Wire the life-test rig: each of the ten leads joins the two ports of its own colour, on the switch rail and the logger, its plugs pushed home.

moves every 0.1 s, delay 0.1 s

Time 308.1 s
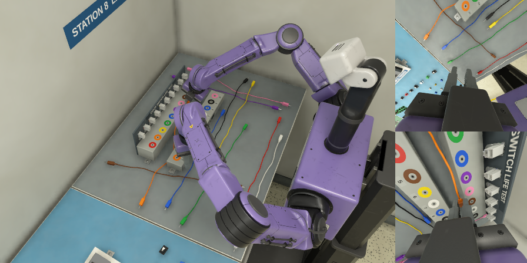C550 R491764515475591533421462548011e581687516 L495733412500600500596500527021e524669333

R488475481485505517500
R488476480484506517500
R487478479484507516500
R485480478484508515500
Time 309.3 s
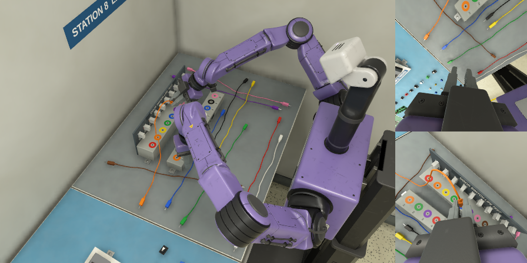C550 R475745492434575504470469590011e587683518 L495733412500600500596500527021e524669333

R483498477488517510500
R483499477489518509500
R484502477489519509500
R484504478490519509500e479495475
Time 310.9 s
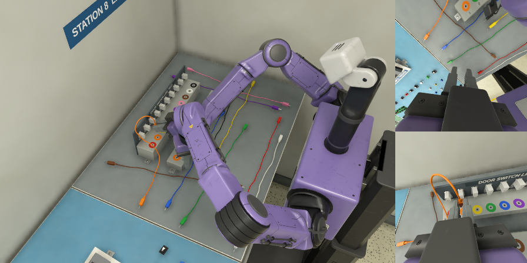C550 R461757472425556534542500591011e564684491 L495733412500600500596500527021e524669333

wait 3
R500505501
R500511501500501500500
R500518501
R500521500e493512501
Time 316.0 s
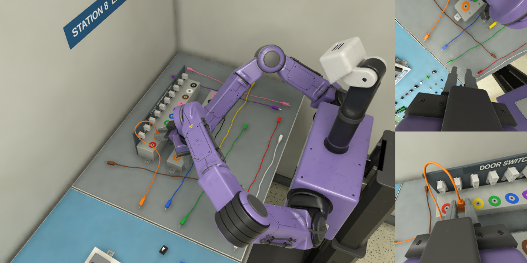C550 R461768472425556534541500591021e561689490 L495732412500600500596500527021e524669333

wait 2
R503496499
R507490498e505494504 L500500500
R513481496498502500500 L496500500499501500500
R519475494495503498500 L492501500497502500500
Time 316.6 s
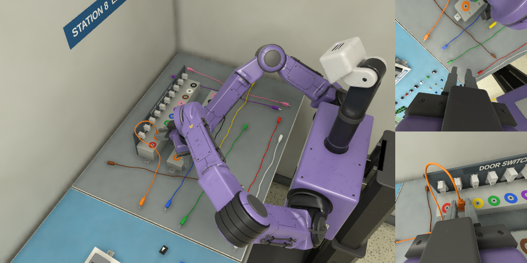C550 R462767472425556534541500591021e561688490 L495733412500600500596500527021e524669333

R523472494491506497500 L483504501493505500500
R525473494487507495500 L476508502489507500500e488503527
R525478496484510494500 L468513502486510501500e485506536
R525482496482511493500 L464517503484511501500e484509541
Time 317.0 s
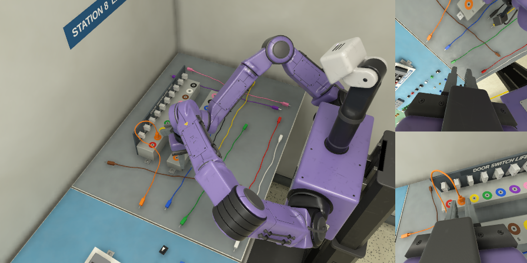C550 R469758470428561533546506588021e567681493 L491734412500600493597502522021e522669339

R525486497481511492500 L462522502483512501500e484511544
R526487496480511492500 L463524502482512501500e484514545
R527488497480511492500 L465527501482512501500e485518543
R528490497480512492500 L467529501482512502500e486521542
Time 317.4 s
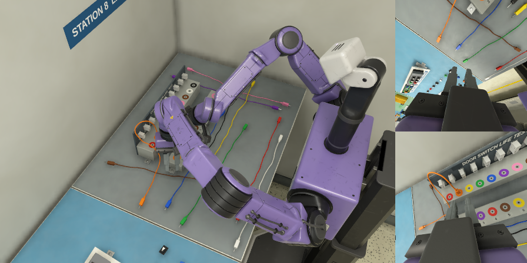C550 R479751468439575526560522577021e576676500 L476741413497596471600505506021e515674357

R529492498481512493500 L468531500482512502500e487525540
R529494498481512492500 L469532500482512502500
R529495498481511492500 L470534499482512501500
R529495498480511492500 L472535499482512501500
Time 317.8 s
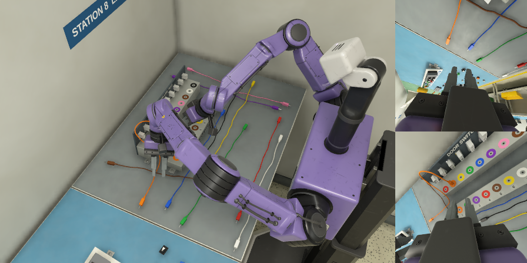C550 R489749468449584516572532562021e583674506 L466752413491587452599506491021e510683370

R529497499480511493500e521505523 L474536498482512501500
R530498499480512493500e521507524 L476537497482512501500
R530499499481512492500 L480535496484511501500
R530499499481511492500 L483532496486510501500
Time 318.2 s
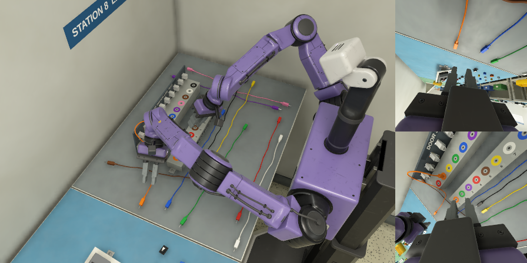C550 R498748467456590503580538546021e588675512 L458763413484577438598503478021e509692379

R530499499481511492500 L488525496490507501500
R530500498480511492500 L492518496494505501500
R530500499480511493500 L497510498497503501500
R529500499481511493500e526516522
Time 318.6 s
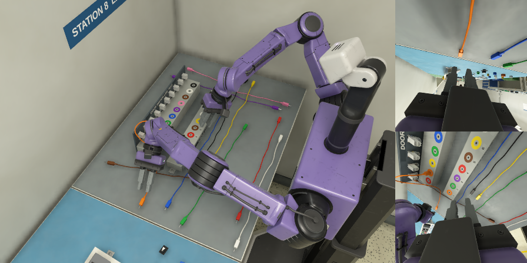C550 R508747467464592488589538526021e596678519 L453772411478568430595499469021e508701386

R527500499483510493500
R524500499485509493500
R518501500488507495500
R512501500492505497500
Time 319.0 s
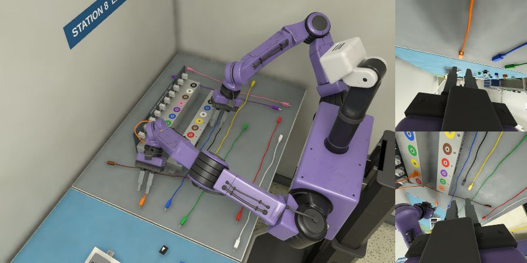C550 R517747467468591472594535506021e605683525 L453773411476567430595500468021e508702386

R506500500
R503500499498501499500
hold
hold
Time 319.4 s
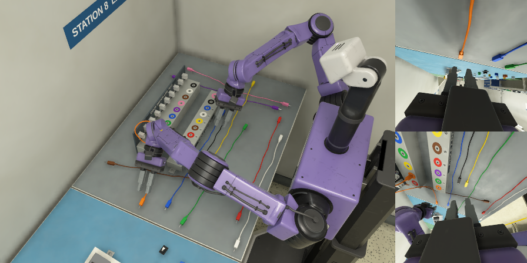C550 R520747467469589467595532500021e608685527 L453773411476567430595500468021e508702386

hold
L498505499500499500500
L497510497500498500500
L495519495e495517499
L494524493500498500500
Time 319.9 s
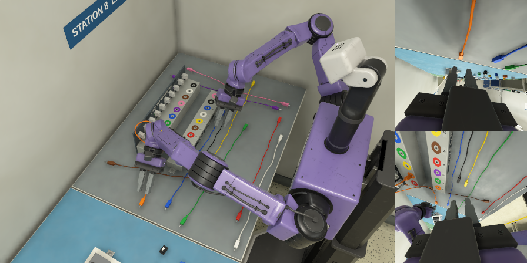C550 R521747466470589467595532500021e608685528 L452775411477567429595500469021e507703386

L495526493500498500500
L495522494
L497516496
L498510497
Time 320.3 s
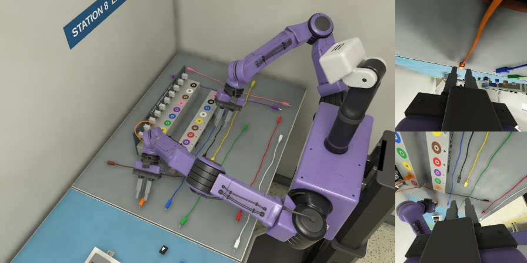C550 R520747466470589467595532500021e608685527 L450783408479567429596500471021e506711386

hold
L500502499
L500502499501500500479
R499500500
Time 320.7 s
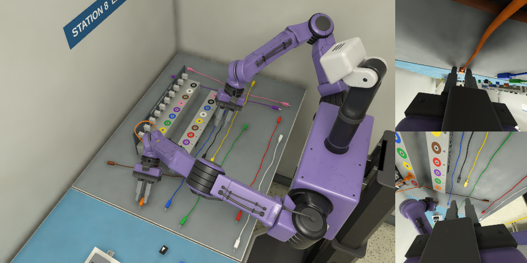C550 R521747467470589467595532500021e608685527 L450785408478567429596500471021e506711386

hold
L500502499500500500500
hold
hold
L500497501501500499500
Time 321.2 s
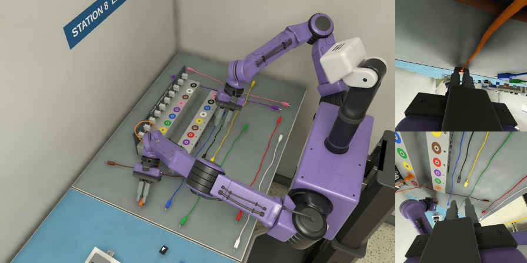C550 R521747467470589467595532500021e608685527 L450785408478567429596500471011e506711386

L501491503503500499500
L502478507506500498500
L503466511510500497500
L505455515515499496500
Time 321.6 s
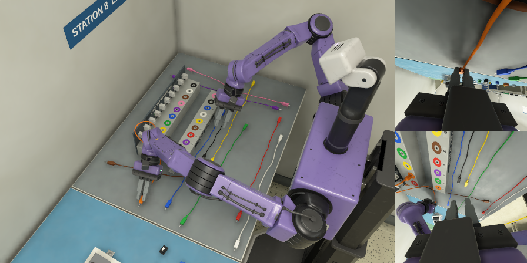C550 R520747467470589467595532500021e608685527 L450779410479571433596500471011e506706384

L505450517519499495500e500465475
L507448519521499494500e500468472
L508448520522500493500
L510449521522500493500
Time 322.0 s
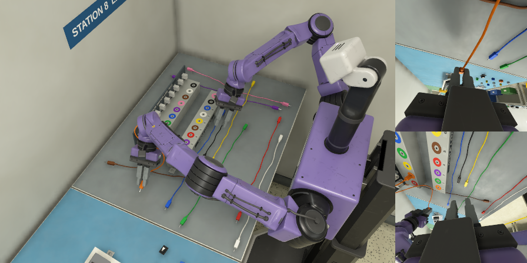C550 R520747467470589467595532500021e608685527 L452764415484584449596501472011e506697377

L511450523522499494500
L513453524522499494500
L515455526521499494500
L517459527522500493500e503489483
